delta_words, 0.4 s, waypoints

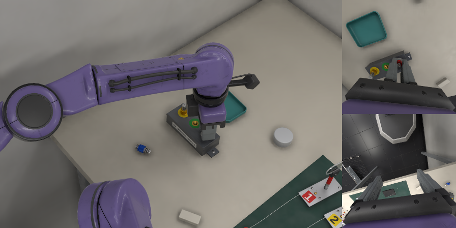R -44 823 318, 0 100 0, -55 0 84, 94. L 115 974 704, 5 100 3, 14 2 -99, 15. Camera 1021, 3 79 61, 100 -4 0

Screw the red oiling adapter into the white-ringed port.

R right 0 L up 5 open 11
